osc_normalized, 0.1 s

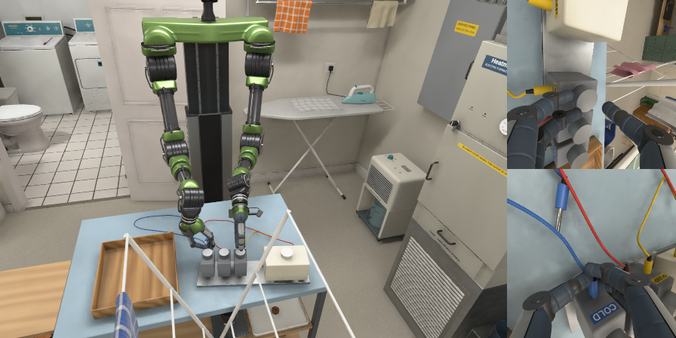R 661 -120 917, 18 45 -87, 14 87 48, 0, tips 0 -6 142, 12 0 143, -12 13 147. L 750 -7 993, 57 -10 -81, 81 -12 58, 30, tips 0 22 145, 12 -31 149, -12 -19 146. Base. Camera 1575 -203 1889, -80 23 -55, 25 97 4

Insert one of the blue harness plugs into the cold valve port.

[0.007, -0.001, 0.000, 0.000, 0.000, 0.000, 1.00, 0.000, 0.000, 0.000, 0.000, 0.000, 0.000, 0.000, 0.000, 0.000, 0.000, 0.000, 0.000, 0.000, 0.000, 0.000, 0.20, 0.000, 0.000, 0.000, 0.000, 0.070, 0.004, 0.000, 0.000, 0.000, 0.000, 0.000, 0.000]
